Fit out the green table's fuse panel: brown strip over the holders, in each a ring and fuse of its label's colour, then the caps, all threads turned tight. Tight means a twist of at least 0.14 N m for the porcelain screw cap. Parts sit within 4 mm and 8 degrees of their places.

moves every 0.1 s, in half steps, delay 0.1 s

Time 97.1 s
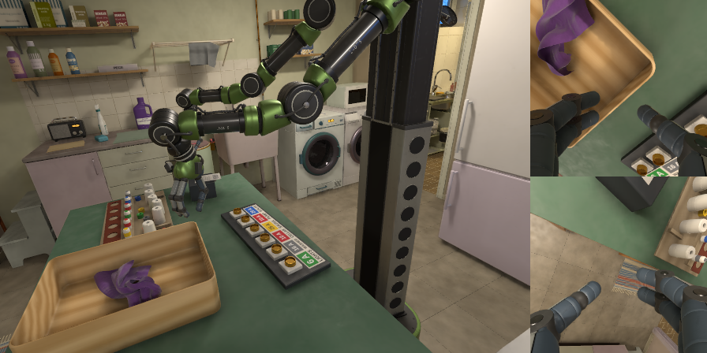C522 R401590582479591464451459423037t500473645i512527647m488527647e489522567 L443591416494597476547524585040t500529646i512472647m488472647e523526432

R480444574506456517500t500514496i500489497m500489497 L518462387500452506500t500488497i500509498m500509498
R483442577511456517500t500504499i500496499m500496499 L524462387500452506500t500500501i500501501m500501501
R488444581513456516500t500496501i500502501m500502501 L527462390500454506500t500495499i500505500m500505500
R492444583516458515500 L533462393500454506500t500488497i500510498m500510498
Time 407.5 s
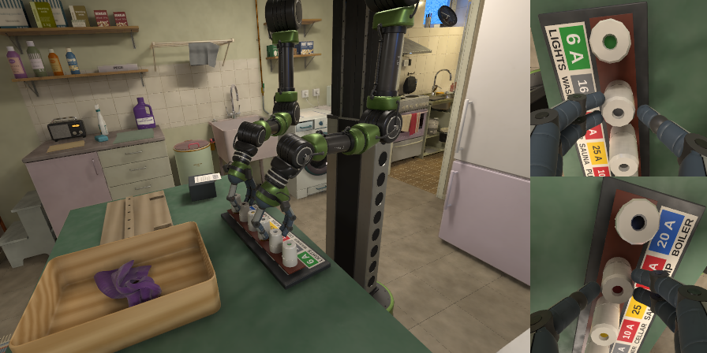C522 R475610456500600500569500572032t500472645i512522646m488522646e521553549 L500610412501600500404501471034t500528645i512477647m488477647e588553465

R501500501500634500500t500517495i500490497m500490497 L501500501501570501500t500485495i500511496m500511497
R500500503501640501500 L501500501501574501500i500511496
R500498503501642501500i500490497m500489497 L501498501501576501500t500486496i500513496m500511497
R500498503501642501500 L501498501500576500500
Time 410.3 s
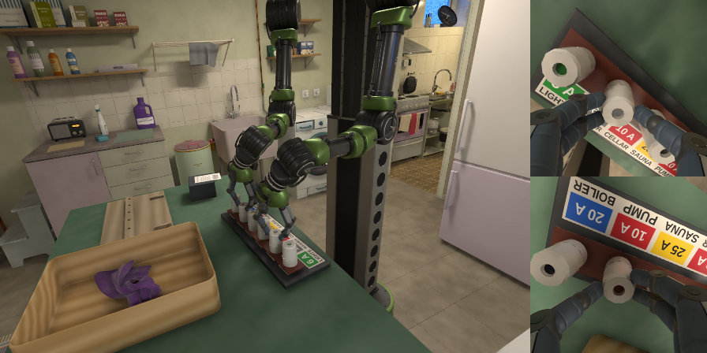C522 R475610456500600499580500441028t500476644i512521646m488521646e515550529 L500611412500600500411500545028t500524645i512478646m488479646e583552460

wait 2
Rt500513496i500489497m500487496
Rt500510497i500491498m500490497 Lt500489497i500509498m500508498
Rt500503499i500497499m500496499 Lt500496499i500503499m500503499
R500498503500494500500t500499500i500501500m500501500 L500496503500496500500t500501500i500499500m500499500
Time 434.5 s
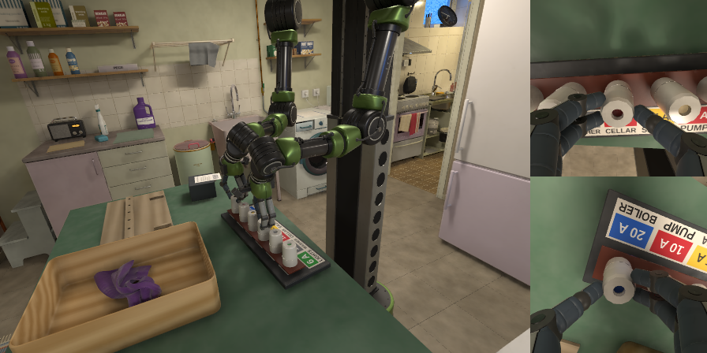C522 R466610471501600499577499436028t500476645i512521646m488521646e516552538 L492610427500600499472501596028t500523644i512478646m488478646e571550455

R501494501500446500500t500497500i500502500m500502500 L501494501500448500500t500503500i500497500m500498500
R501494501500396500500i500502500m500502500 L501494501499396499500m500498500
R503496503500368500500 L503496503499368499500
R503498503499360501500t500499500 L503496503500360500500t500501500m500499500
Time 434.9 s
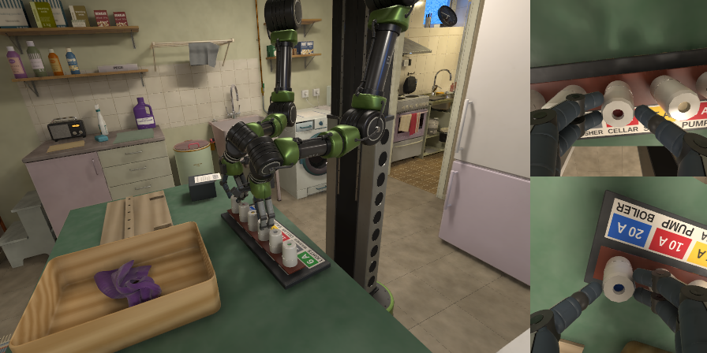C522 R466609470501600500585499447033t500473645i512524646m488523647e517552540 L492610426501600500460501592034t500526645i512475646m488476646e572551455

R501498501497358500500i500502500m500503500 L501498501499358501500
R499500501497360500500 L500500500499362501500i500498500m500498500
R499500499496364502500 L499500501499366501500
R497500500496382502500t500499501i500496501m500495500 L497500500499382504500t500497501i500505500m500504501
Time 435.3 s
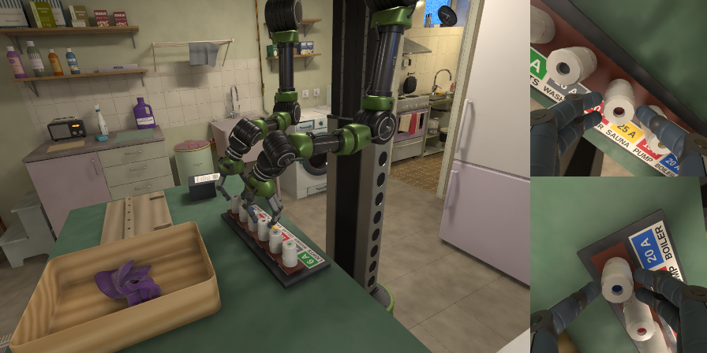C522 R467609471502600501597498525037t500472645i512525646m488526647e522553552 L492609426502600500406502533036t500527645i512474646m488475646e583553462

R497500500497422503500m500495500 L497500503499420504500i500505500m500504501
R499500501497474503500t500499500i500496500m500495500 L499502501499472504500t500496500
R503502503499538501500t500504499i500498499m500498499 L503502503500536500500t500499500i500501500m500501500
R503502503500586500500t500510497i500495498m500495498 L503502503500588500500t500494498i500505499m500506498
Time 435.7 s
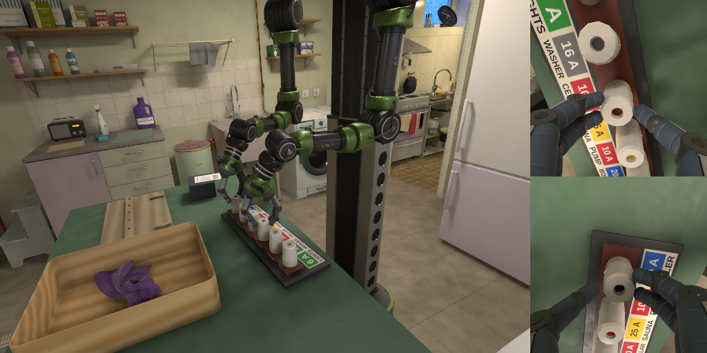C522 R466609471501600500571499570035t500471646i512523647m488523647e524553556 L491610426500600500402500482031t500525646i512476647m488476647e587553465

R501502501500620500500t500515496i500491497m500491497 L503502503500620500500t500488496i500510497m500510497
R500500500501634501500t500516495i500490497m500490497 L501500501501636501500t500486495i500510497m500510497
R500498500501640501500i500489497m500489497 L501500501501640501500t500485495i500511497m500510497
R501498501501642501500t500515496 L501498501501642501500
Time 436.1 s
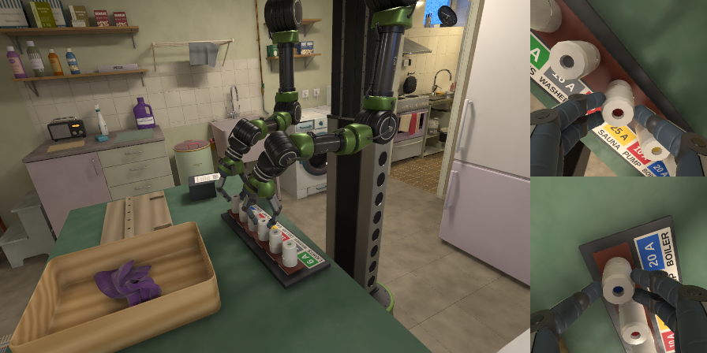C522 R466610471502600500598498519029t500475644i512521646m488521646e522553551 L492610426501600499408501539028t500524645i512478646m488479646e583553462

R501498501501642501500 L501498501501642501500
R500498503501636501500t500511497i500492497m500491497 L500498503503634500500t500489497i500508498m500508498
R500496503501596501500t500504499i500497499m500497499 L500496503503596500500t500496499i500503499m500503499
R500496503503544500500t500499500i500501500m500501500 L500496503501544499500t500501500i500499500m500499500
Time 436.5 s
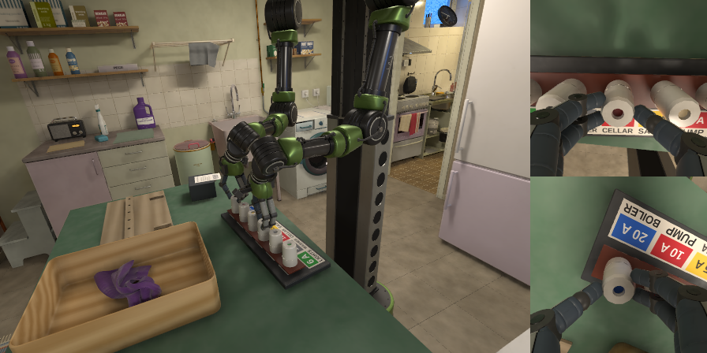C522 R466610471501600499581499442028t500475644i512521646m488521646e516552539 L492610426500600499465501594028t500523645i512478646m488479646e572550455

R500494503501472501500t500497500i500502500m500502500 L499494501500472500500t500502500i500498500m500498500
R501494501500414500500i500502500m500502500 L500494500499414499500t500503500i500497500m500497500
R501494501500376500500 L501496501500376500500t500503500
R501496501499362499500t500501500 L503496503500362500500
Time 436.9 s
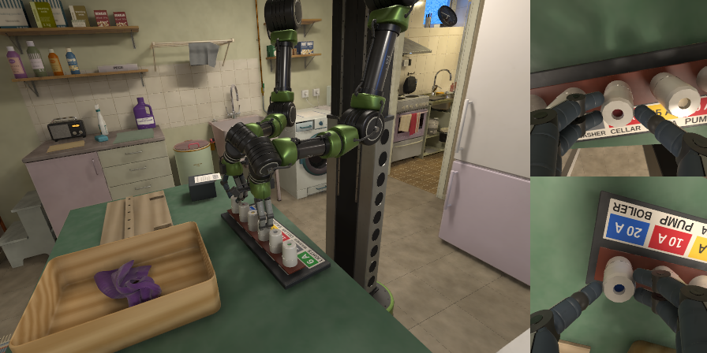C522 R466610471501600500580500440033t500473645i512524646m488524646e516552539 L491610426501600500467500594033t500526645i512476646m488476647e571550455

R501498501499358501500t500501500i500503500m500502500 L501498501499360501500i500498500m500498500
R499500501497360500500t500500501m500503500 L499498501499360501500m500498500
R500500500496362502500m500502500 L499500501497364503500m500498500
R499500499496370502500t500498501i500498501m500498501 L499500501497370503500t500499501i500502500m500503500
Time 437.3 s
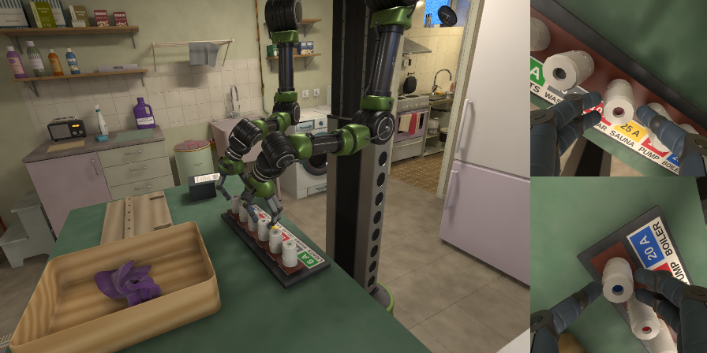C522 R467609471502600501598498517036t500473645i512526646m488525646e521553551 L492610426502600500409502541037t500528645i512473646m488474647e582553462

R499500499494404503500t500499500i500496500m500496500 L499500501497404503500t500496501i500505500m500505500
R497500500497448503500m500496500 L499500501
R500502503499514501500t500502500i500499500m500499500 L500502503500512503500t500495500i500505500m500504500
R503502503500570500500t500507498i500496499m500497499 L503502503500570500500t500497498i500502499m500503499
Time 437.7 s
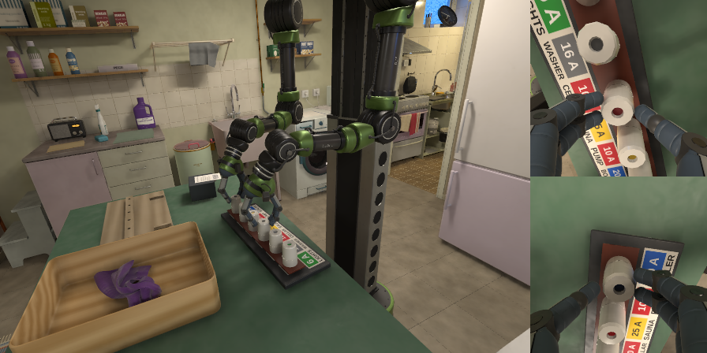C522 R466610470501600500571499570035t500471645i512524647m488524646e524553556 L491610426501600500402501482032t500525646i512476647m488477647e587553465

R503500503500610500500t500513497i500492498m500492498 L504502501500610500500t500491497i500507498m500507498
R501500501501630501500t500517494i500488496m500488496 L503502500500630500500t500485494i500511496m500511496
R500498500501638501500t500516495 L500500500501638501500t500484495i500510497m500510497
R501498501501642501500t500516495i500490497m500489497 L501500501503642500500t500484495i500510497m500510497
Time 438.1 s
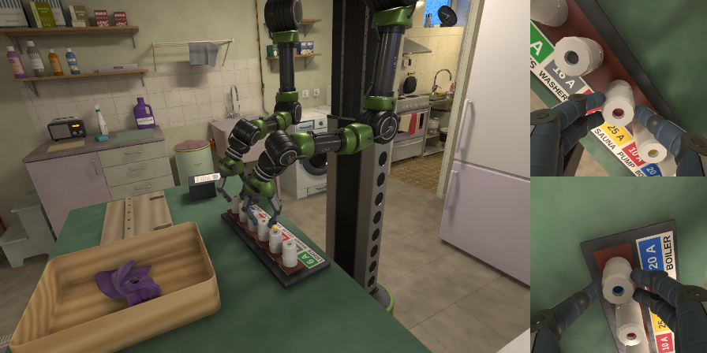C522 R466610471502600500596499527029t500475645i512521646m488521646e522553552 L492610426501600499405501531028t500524645i512478646m488479646e584553463

R501498501501642501500 L501498501503644500500
R500498503501642501500 L500498503503642500500i500511497
R500498503503614500500 L500498503503614500500m500511497
R500496503503570500500 L500498503503570500500
